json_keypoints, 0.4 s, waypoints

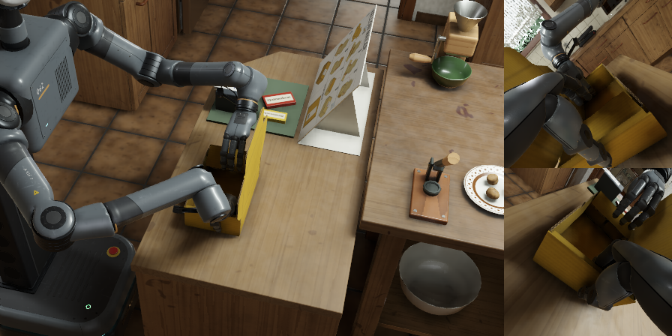R 597 -121 828, 4 0 -100, 0 100 0, 3, tips 17 35 123, 24 54 124, 6 55 124, -13 55 120. L 584 68 884, 4 -35 -94, 4 94 -34, 88, tips 17 13 121, 28 -90 125, 6 -92 125, -17 -92 121. Base. Camera 861 -1195 2179, -12 69 -72, 98 21 4
{"right": {"points": [591.9, -120.9, 947.4, 597.1, -132.9, 827.6, 597.1, -109.8, 827.5], "thumb": [17.0, 34.8, 123.0], "index": [24.1, 53.9, 124.4], "middle": [5.6, 54.9, 124.3], "ring": [-13.3, 55.0, 120.2]}, "left": {"points": [579.5, 109.7, 996.9, 586.8, 118.9, 865.8, 582.0, 17.4, 903.0], "thumb": [17.4, 13.4, 121.4], "index": [27.5, -90.4, 124.6], "middle": [5.6, -92.3, 124.8], "ring": [-16.6, -92.1, 121.2]}, "base": [0.0, 0.0, 0.000]}

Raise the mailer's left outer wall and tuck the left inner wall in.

{"right": {"points": [592.1, -120.8, 946.2, 597.4, -131.3, 826.4, 597.4, -111.3, 826.3], "thumb": [22.5, 70.8, 105.0], "index": [22.1, 26.9, 109.4], "middle": [5.6, 48.1, 121.2], "ring": [-13.3, 51.8, 119.0]}, "left": {"points": [580.6, 111.5, 994.8, 587.2, 110.8, 868.6, 583.7, 35.7, 893.8], "thumb": [17.5, -13.6, 125.6], "index": [26.5, -79.4, 124.8], "middle": [5.6, -85.7, 124.8], "ring": [-15.9, -84.3, 121.2]}}
